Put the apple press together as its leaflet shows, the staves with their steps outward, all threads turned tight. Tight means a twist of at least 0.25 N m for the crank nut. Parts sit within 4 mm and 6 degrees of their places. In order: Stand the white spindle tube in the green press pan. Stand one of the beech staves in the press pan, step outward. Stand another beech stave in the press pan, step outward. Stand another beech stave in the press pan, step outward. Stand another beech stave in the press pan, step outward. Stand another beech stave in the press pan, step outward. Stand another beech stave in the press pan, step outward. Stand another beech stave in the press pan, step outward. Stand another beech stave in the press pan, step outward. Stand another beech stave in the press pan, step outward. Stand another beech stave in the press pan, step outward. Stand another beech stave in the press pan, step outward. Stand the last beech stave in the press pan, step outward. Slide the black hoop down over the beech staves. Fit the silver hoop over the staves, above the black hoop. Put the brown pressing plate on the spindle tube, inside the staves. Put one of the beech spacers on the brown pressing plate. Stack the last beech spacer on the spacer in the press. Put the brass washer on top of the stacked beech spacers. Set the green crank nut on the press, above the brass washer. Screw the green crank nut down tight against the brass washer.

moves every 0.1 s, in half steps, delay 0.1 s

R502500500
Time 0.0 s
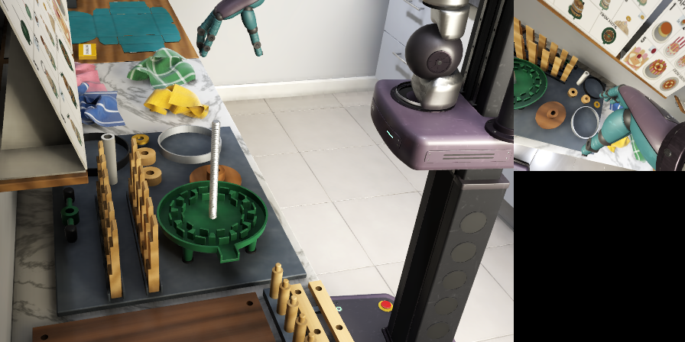C533 R495621554500600500401500486096t515488623i521606624m504606625r487607622l472604602e597525549

R502504502
R502518502e500518500
R502532502e500534500
R502538500e502542500
R502528500e502534500
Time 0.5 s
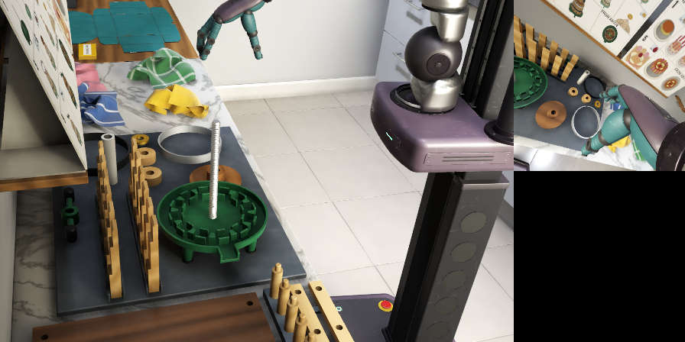C533 R495624554500600500401500486096t515488623i521606624m504606625r487607622l472604602e597528549

hold
hold
hold
hold
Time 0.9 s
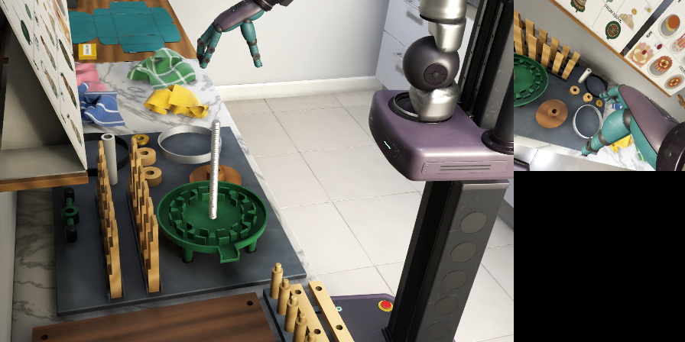C533 R495628554500600500401500486096t515488623i521606624m504606625r487607622l472604602e597532549

hold
Ri501500500r500494501l500499500
Ri502500500m501500500r500467498l502482507
Rm502500500r502439474l505451500
Rm502500500r502446453l507438474
Ri501500500r504471452l505458454
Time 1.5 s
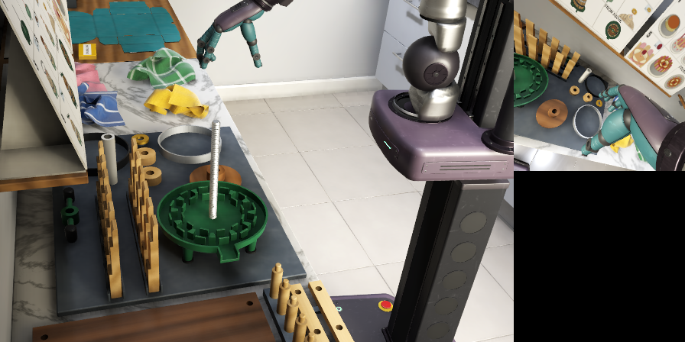C533 R495628554500600500401500486096t515488623i523605624m505606625r486568617l473581609e597532549

Rr502493474l503487462
Rr500499492l501500483
Rr500500495l501500494
R494502499498500500500t500510501i500486501m500489500r500501496l500500496
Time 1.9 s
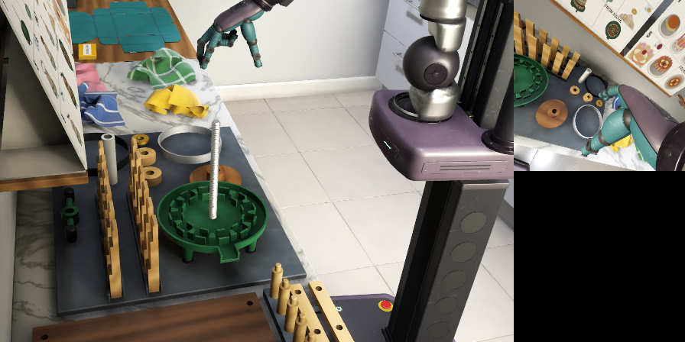C533 R495628554500600500401500486096t515488623i524605624m506606625r490539570l478539563e597532549

R483508495494498499500t500512501i500485501m500488500
R458520487488494498500t500514501i500488500m500488500l500500499
R425536477480492497500t500512500i500489500m500488500
R396550468472488495500t500513500i500488500m500488500
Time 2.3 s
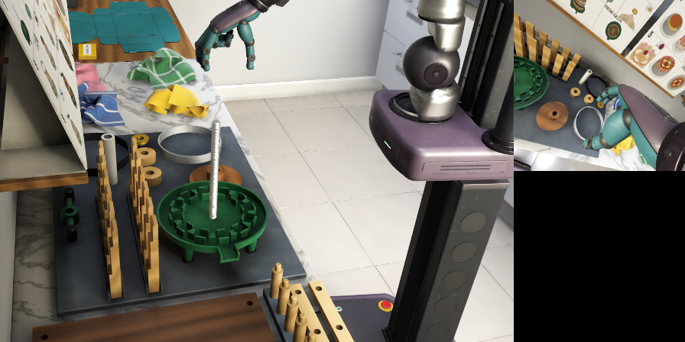C533 R491630553501600496401500484075t515502624i524590625m506593625r490540567l479539560e588533550

R376560463466486494500t500512500i500495500m500488500
R369564458463486494500t500504500i500495500m500495500
R365566457461486493500t500503500m500496500
R366566455461486491500i500498500r500500499
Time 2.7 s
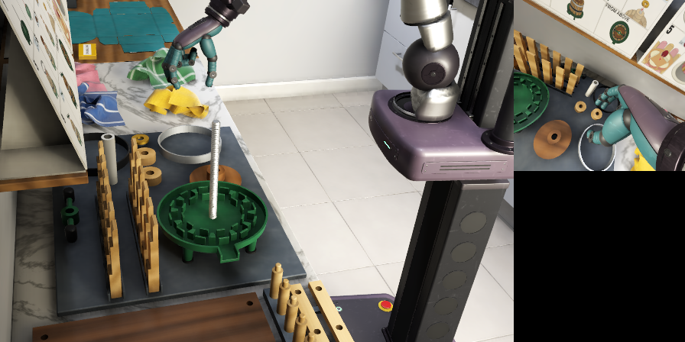C533 R470640545507597477403501476052t515513624i524580626m506581625r490540567l479539560e560542556

R365566457463486492500t501513498i500494499m500493498r500500498l500500498
R368566455463486492500t500503500i500498500m500498500r500500499l501500500
R371564458465486490500t500498500i500501500m500501500r500500501
R391556463469488491500l500500501
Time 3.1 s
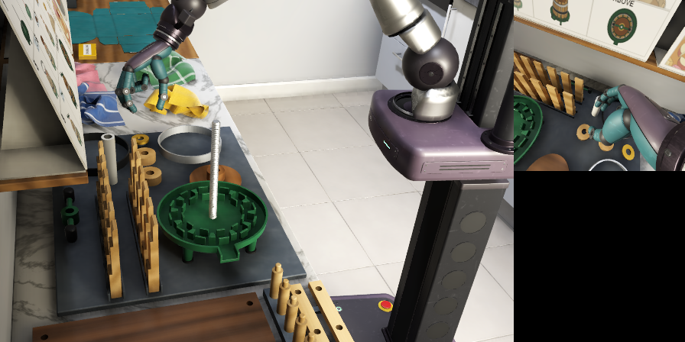C533 R449650538514590460405501468040t516521624i524575625m506576624r490540565l479539559e541556561

R419542472477492494500t500497500e420614505
R450524482484496497500
R477510490
R492502497
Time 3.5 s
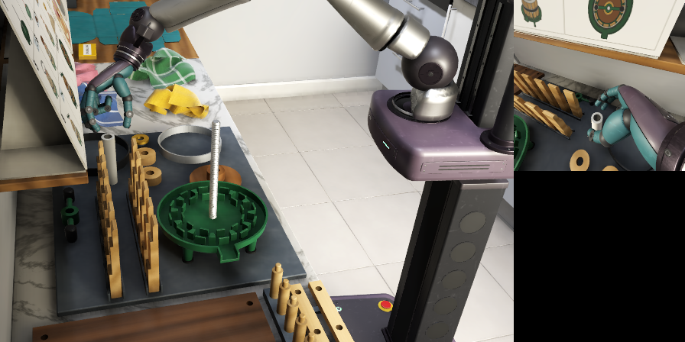C533 R433658532522582447407500462048t515515624i524578625m506579625r490540566l479539560e524578563

hold
R502498500500500500500
hold
R502500500t500505500i500495500m500496500
R502512500
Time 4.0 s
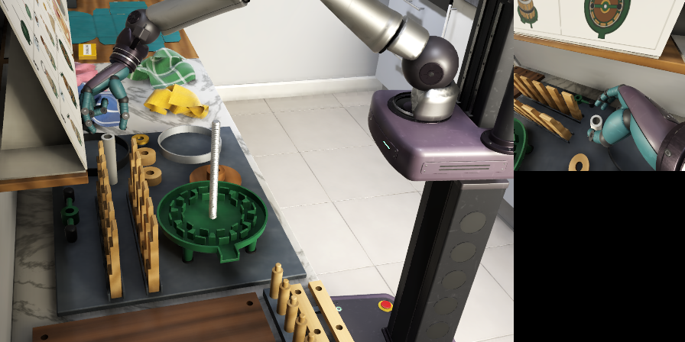C533 R432658531522582447407500462046t515516624i524577625m506578625r490540566l479539560e524578563

R500528498t500505500i500495500m500496500
R500540498t500504500i500495500m500496500
R500542498t500504500i500495500m500496500
R502530500i500495500m500496500
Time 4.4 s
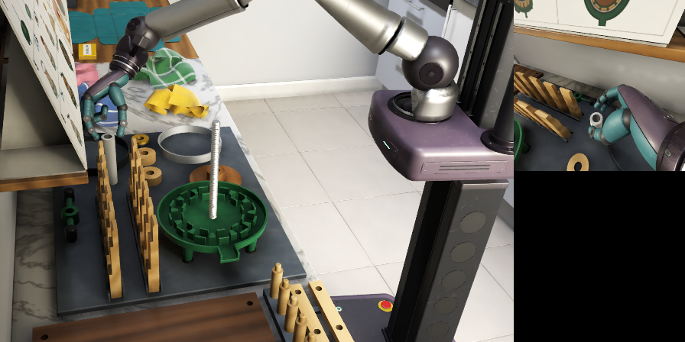C533 R432663531522582447407500462036t515521624i524571625m506573625r490540566l479539560e523581563

Rt500504500i500495500m500496500
Rt500504500i500495500m500496500
Rt500504500i500495500m500496500
Rt500504500i500495500m500496500
